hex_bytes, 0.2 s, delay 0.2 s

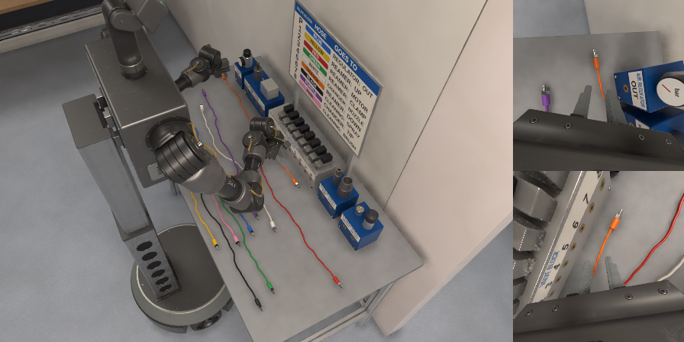R 100 1359 1023, 37 93 -1, -36 14 -92, 25. L -162 1349 1509, 17 89 43, 98 -21 5, 26. Base. Camera 1437, 0 82 58, 100 0 0

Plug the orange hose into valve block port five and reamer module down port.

8948338417688209C2C4A8AE80888985A7DF6C6C3A800800800
